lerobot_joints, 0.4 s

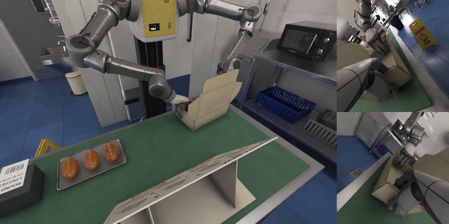R joints 53 51 -78 104 78 -31 -33, 592 -112 901, 17 6 -98, 3 100 6, 14, tips 17 38 132, 24 66 134, 6 69 134, -11 70 130. L joints 66 54 -108 105 33 -9 21, 574 127 888, 18 -3 -98, -16 99 -6, 3, tips 17 -41 132, 24 -60 134, 6 -62 135, -10 -63 130. Torso joints 863. Base. Camera 1112 -461 1420, -70 36 -62, 47 88 -2
{"right_j1.pos": 53.3, "right_j2.pos": 51.2, "right_j3.pos": -78.4, "right_j4.pos": 104.1, "right_j5.pos": 78.3, "right_j6.pos": -31.2, "right_j7.pos": -33.2, "right_grip.pos": 13, "right_thumb_x.pos": 16.6, "right_thumb_y.pos": 37.6, "right_thumb_z.pos": 132.0, "right_index_x.pos": 24.3, "right_index_y.pos": 66.2, "right_index_z.pos": 133.8, "right_middle_x.pos": 6.3, "right_middle_y.pos": 68.9, "right_middle_z.pos": 134.1, "right_ring_x.pos": -11.5, "right_ring_y.pos": 69.6, "right_ring_z.pos": 130.2, "left_j1.pos": 66.1, "left_j2.pos": 54.0, "left_j3.pos": -108.4, "left_j4.pos": 104.9, "left_j5.pos": 33.3, "left_j6.pos": -8.7, "left_j7.pos": 21.2, "left_grip.pos": 3, "left_thumb_x.pos": 17.2, "left_thumb_y.pos": -41.3, "left_thumb_z.pos": 132.4, "left_index_x.pos": 24.0, "left_index_y.pos": -60.0, "left_index_z.pos": 134.3, "left_middle_x.pos": 6.5, "left_middle_y.pos": -61.8, "left_middle_z.pos": 134.6, "left_ring_x.pos": -10.2, "left_ring_y.pos": -63.5, "left_ring_z.pos": 129.6, "t1.pos": 862.9, "forward.pos": 0.0, "left.pos": 0.0, "turn_left.pos": 0.0}

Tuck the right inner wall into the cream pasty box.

{"right_j1.pos": 53.2, "right_j2.pos": 51.1, "right_j3.pos": -78.5, "right_j4.pos": 104.1, "right_j5.pos": 76.8, "right_j6.pos": -31.3, "right_j7.pos": -31.8, "right_grip.pos": 0, "right_thumb_x.pos": 13.9, "right_thumb_y.pos": 48.5, "right_thumb_z.pos": 129.4, "right_index_x.pos": 23.9, "right_index_y.pos": 60.2, "right_index_z.pos": 132.9, "right_middle_x.pos": 6.3, "right_middle_y.pos": 64.9, "right_middle_z.pos": 133.6, "right_ring_x.pos": -11.5, "right_ring_y.pos": 64.6, "right_ring_z.pos": 129.5, "left_j1.pos": 65.8, "left_j2.pos": 53.9, "left_j3.pos": -108.0, "left_j4.pos": 104.7, "left_j5.pos": 33.2, "left_j6.pos": -8.9, "left_j7.pos": 21.3, "left_grip.pos": 0, "left_thumb_x.pos": 11.2, "left_thumb_y.pos": -75.8, "left_thumb_z.pos": 115.0, "left_index_x.pos": 21.6, "left_index_y.pos": -42.9, "left_index_z.pos": 126.7, "left_middle_x.pos": 5.7, "left_middle_y.pos": -52.0, "left_middle_z.pos": 129.6, "left_ring_x.pos": -10.3, "left_ring_y.pos": -58.4, "left_ring_z.pos": 127.6, "t1.pos": 862.7, "forward.pos": 0.0, "left.pos": 0.0, "turn_left.pos": 0.0}
